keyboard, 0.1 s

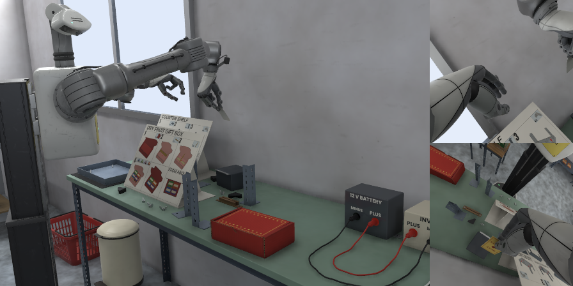R 2 257 1844, 44 86 27, -73 51 -46, 0, tips 18 44 134, 18 55 135, 7 49 68, -12 46 60. L -176 220 2045, 60 77 21, -72 64 -26, 24, tips 15 -31 135, 25 -71 135, 7 -71 135, -11 -43 71. Base. Camera 613, -1 22 98, 100 5 0

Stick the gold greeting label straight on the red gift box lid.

R> d2 s18 q1
